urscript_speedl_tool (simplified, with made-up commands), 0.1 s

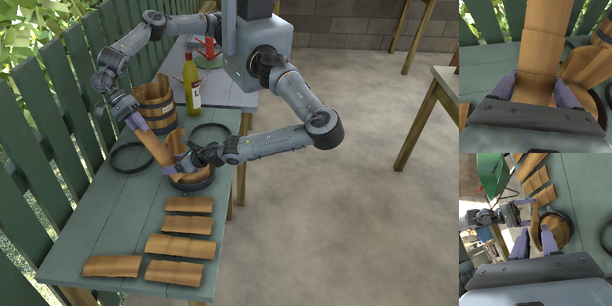R -321 694 919, 58 73 -37, -71 67 22, 26. L -221 810 858, -81 50 30, 41 12 90, 74. Base. Camera 970, 0 66 75, 100 1 0

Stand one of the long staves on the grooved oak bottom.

right: speedl(in_tool([-0.001, -0.001, 0.004, 0.00, 0.00, 0.00]), a=5)
right: rq_move(250)
left: speedl(in_tool([0.000, 0.000, 0.000, 0.00, 0.00, 0.00]), a=5)
left: rq_move(77)
set_base([0.000, 0.000, 0.00])
